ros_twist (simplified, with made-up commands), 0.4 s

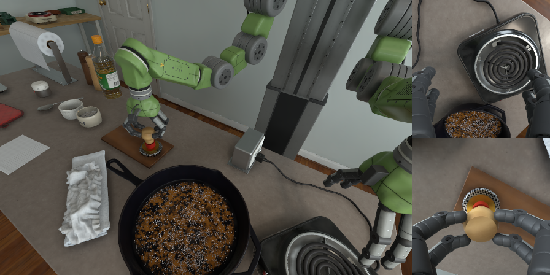R 539 -353 85, -1 -1 -100, 46 -89 0, 33, tips 18 -25 130, 18 24 131, -18 23 130, -18 -23 129. L 568 215 190, 0 0 -100, 89 46 0, 126, tips 18 74 147, 18 -74 147, -18 -74 147, -18 74 147. Base. Camera 871 50 523, -66 -36 -67, -52 85 6

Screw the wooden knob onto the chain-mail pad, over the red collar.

right_twist: {linear: {x: 0.001, y: 0.002, z: 0.010}, angular: {x: 0.02, y: 0.00, z: 0.52}}
right_gripper: {position: 0.034}
right_thumb: {thumb_x: -0.002, thumb_y: -0.037, thumb_z: 0.016}
right_index: {index_x: 0.000, index_y: 0.057, index_z: 0.033}
right_middle: {middle_x: 0.000, middle_y: 0.052, middle_z: 0.025}
right_ring: {ring_x: 0.000, ring_y: -0.046, ring_z: 0.016}
left_twist: {linear: {x: 0.001, y: -0.001, z: 0.000}, angular: {x: 0.00, y: 0.00, z: 0.00}}
left_gripper: {position: 0.126}
left_thumb: {thumb_x: 0.000, thumb_y: 0.000, thumb_z: 0.000}
left_index: {index_x: 0.000, index_y: 0.000, index_z: 0.000}
left_middle: {middle_x: 0.000, middle_y: 0.000, middle_z: 0.000}
left_ring: {ring_x: 0.000, ring_y: 0.000, ring_z: 0.000}
cmd_vel: {linear: {x: 0.000, y: 0.000}, angular: {z: 0.000}}
